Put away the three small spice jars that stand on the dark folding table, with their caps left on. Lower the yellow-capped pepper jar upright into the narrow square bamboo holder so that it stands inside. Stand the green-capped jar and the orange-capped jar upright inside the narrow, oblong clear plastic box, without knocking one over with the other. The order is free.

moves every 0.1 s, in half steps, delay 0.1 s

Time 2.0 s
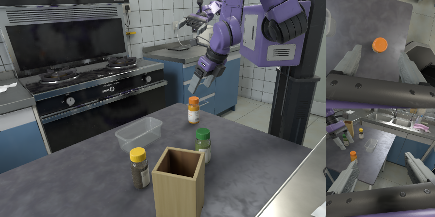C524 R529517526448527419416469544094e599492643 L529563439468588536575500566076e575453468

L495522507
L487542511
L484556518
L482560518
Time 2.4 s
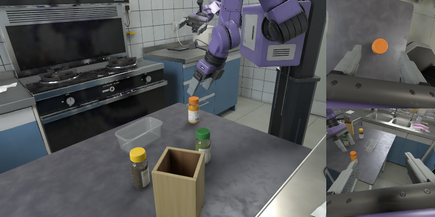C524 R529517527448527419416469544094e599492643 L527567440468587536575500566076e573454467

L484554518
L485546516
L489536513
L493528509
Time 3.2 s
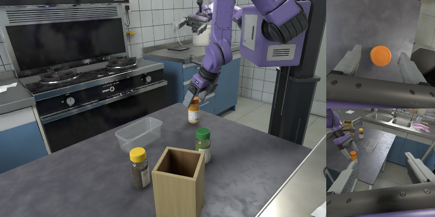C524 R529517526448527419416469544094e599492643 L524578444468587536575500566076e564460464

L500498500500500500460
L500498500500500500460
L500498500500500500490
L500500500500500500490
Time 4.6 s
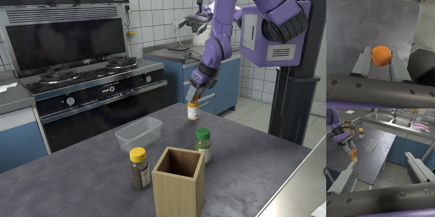C524 R529517526448527419416469544094e599492643 L523573444467588535573500568038e567457466

L404432441500454502500
L387448433500450502500
L378462430500450500500e462526498
L376472428500450500500e453532491
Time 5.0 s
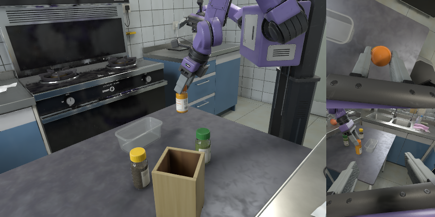C524 R529517527448527419416469544094e599492643 L510562436460587527555500583038e569457470

L378480428498450502500e447542491
L389490433498454502500
L401498440498458502500
L423506454498466502500
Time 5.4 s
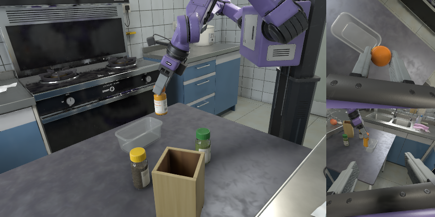C524 R529517526447527419416469544094e599492643 L490558424454588515531500595038e561463469

L444512465498474502500
L466512479
L483508490500492502500
hold
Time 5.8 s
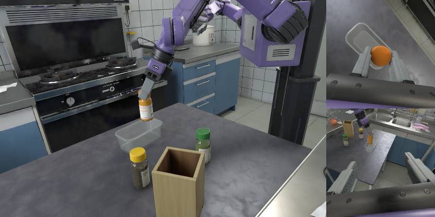C524 R529517526448527419416469544094e599492643 L479559418452587507515500599038e555470468

hold
hold
L502518500
L502538498
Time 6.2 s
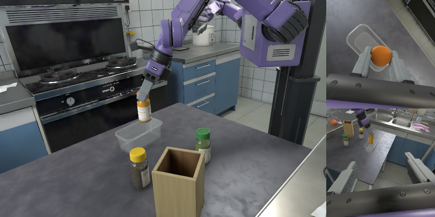C524 R529517526448527419416469544094e599492643 L478560418451587507514500599038e554470468

L502554498500500498500
L502560498
L502556500
L502550502
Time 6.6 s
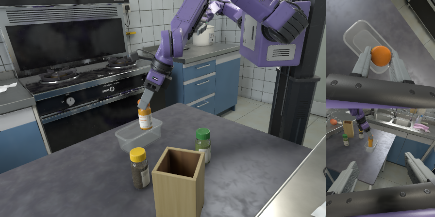C524 R529517526448527419416469544094e599492643 L479568417452588507514500599038e552473466

L502542500
L502534500
L502528500
L500520500
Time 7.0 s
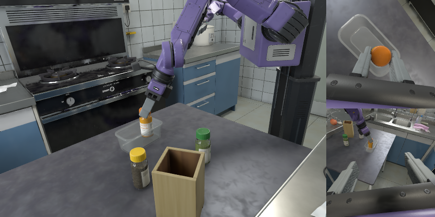C524 R529517526448527419416469544094e599492643 L479575417452588507514500599038e549476464

L500512500
L500506500500498500518
hold
hold
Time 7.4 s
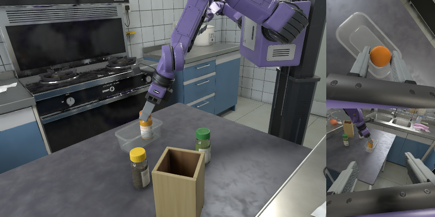C524 R529517526448527419416469544094e599492643 L479577417452588506513500599056e548477463

hold
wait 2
L500478500
L506458497
L528442481500488502500
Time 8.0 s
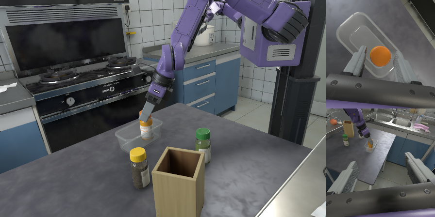C524 R529517526448527419416469544094e599492643 L479576417452588506513500599056e548477464

L559442464500474502500
L585454445500462502500
L602464433500458500516
L609476429500456500500
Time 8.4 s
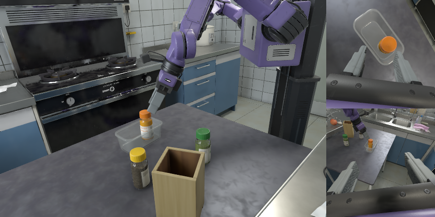C524 R529517527448527419416469544094e599492643 L488567411451587499499500600056e553471467

L613482426500456500515
L615486426498456500500
L615488426498456500500
L615490428500456500500
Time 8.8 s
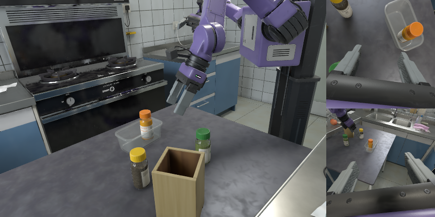C524 R529517526448527419416469544094e599492643 L506564399452587487475500597076e558466467

L613492428500456500500
L604496435500460500500
L587496445500466500500
L557498464500478500500
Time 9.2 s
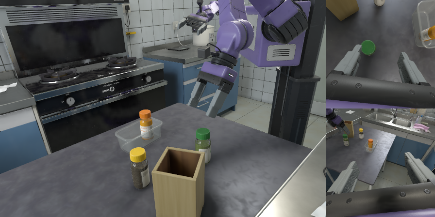C524 R529517526448527419416469544094e599492643 L524563388456586477453500588076e561463465

L530498481
hold
L504500498498498498500
hold
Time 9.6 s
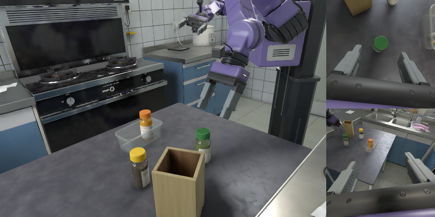C524 R529517526448527419416469544094e599492643 L529563385457586473447500585076e561462464

hold
L500500502500500500500
L494512499
L483532492
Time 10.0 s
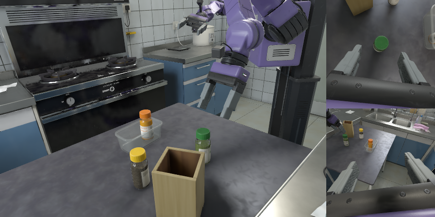C524 R529517526448527419416469544094e599492643 L529563385458586473446501584076e561462464

L475550486
L470560483
L472558483
L476550484
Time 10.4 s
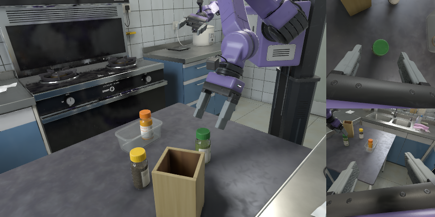C524 R529517526448527419416469544094e599492643 L525570383458587473447500584076e557466460

L481540488
L485532489
L489522493
L494514497
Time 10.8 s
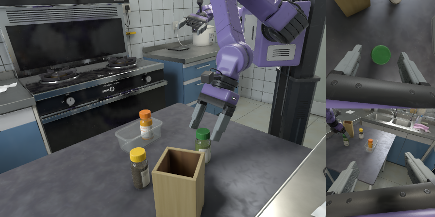C524 R529517526448527419416469544094e599492643 L522577381458587473447500585076e552471456

hold
hold
L500500500500498500460
L500500500502498500460
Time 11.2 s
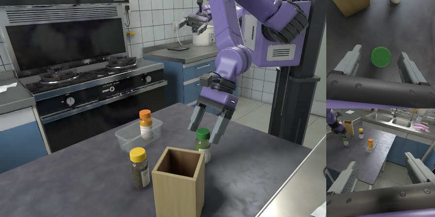C524 R529517526448527419416469544094e599492643 L521578380458587473446500584076e551472455

L500500500502500500460
L500500500500500500460
L500500500500500500490
L500500500500500500490
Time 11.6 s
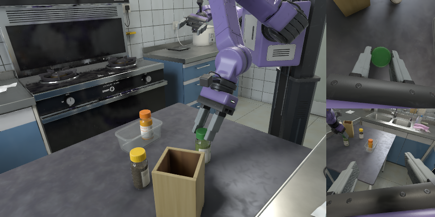C524 R529517526448527419416469544094e599492643 L521578380458587473446500584039e551472455

L500498500500500500490
hold
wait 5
L502480500
L498460502
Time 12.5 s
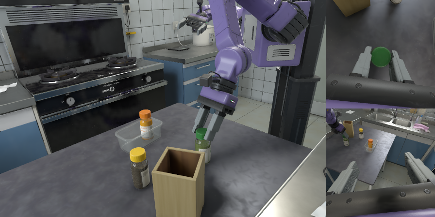C524 R529517526448527419416469544094e599492643 L521578380458587473446500584038e551472455

L481436508500502500500
L460424518
L431424531500504500500
L406434544500506500500
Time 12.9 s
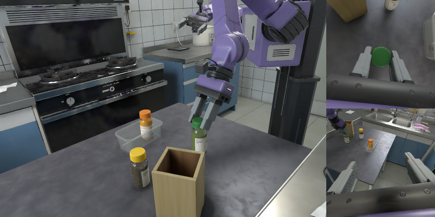C524 R529517526448527419416469544094e599492643 L518569382458587474447500585038e554468459

L389448551
L379460556500506500500
L375470557500506502500e489522535
L375476559500506502500e486526523
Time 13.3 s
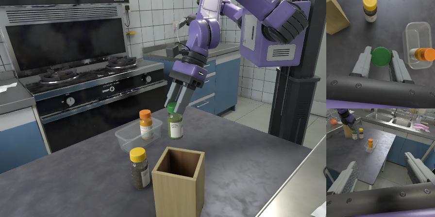C524 R529517526448527419416469544094e599492643 L500560390457587475449500586038e555470469

L377484557500506502500e485524512
L381488554500506502500e481528506
L391496551e478532504
L406500544498504502500
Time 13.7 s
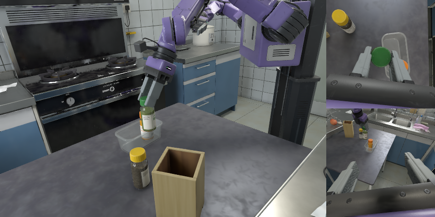C524 R529517526447527419416469544094e599492643 L480558399456587476452500588038e552474472

L427508534498504500500
L446510526
L467510515
hold
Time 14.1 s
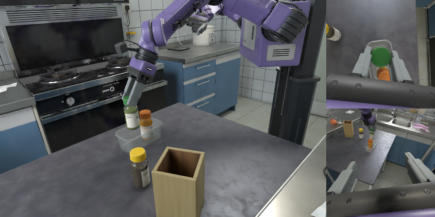C524 R529517527448527419416469544094e599492643 L468559404456587477454500589038e548480472

hold
hold
hold
L502518500
L502538500502500502500
